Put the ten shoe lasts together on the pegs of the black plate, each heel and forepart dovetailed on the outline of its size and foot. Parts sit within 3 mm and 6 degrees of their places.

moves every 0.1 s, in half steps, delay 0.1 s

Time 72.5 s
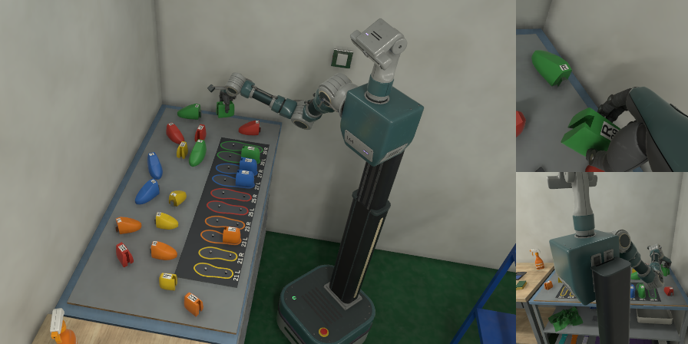C543 R488840726501600502477499597036t515521624i525572625m507571625r491541557l479540552e572807672

R576500432501528498500
R575502429500528500500
R575504429498528499500r500502499l500501499e542526456
R574514431499528497500e542522456
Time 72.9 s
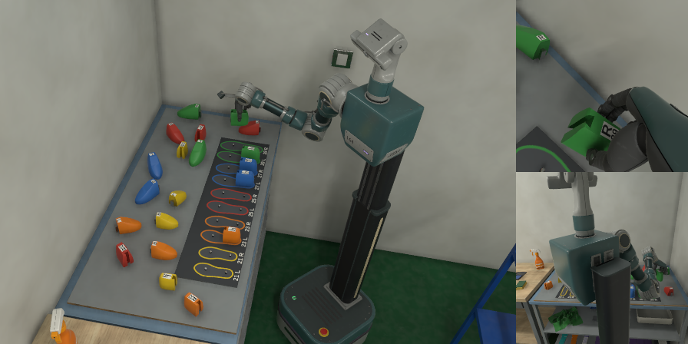C543 R504840711501600502498498600036t515521624i525572625m507571625r490541556l478541551e582815662

R568526435499526497500e541522451
R552552451498520499500e537518452
R533574467500514500500t506535487e528514459
R514572484
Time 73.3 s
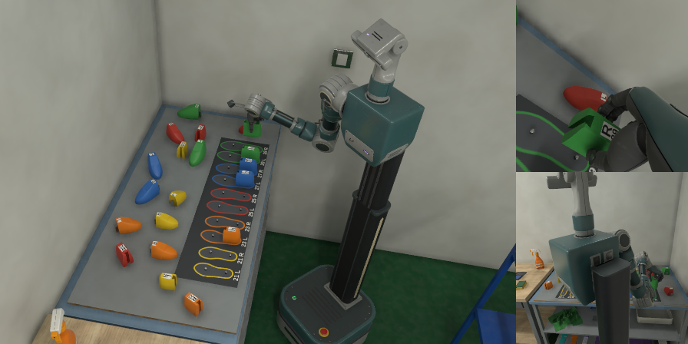C543 R518846698502600501516499599036t515521624i525572625m507571625r490543556l478542550e592819652

R503554492
R501528498
hold
hold
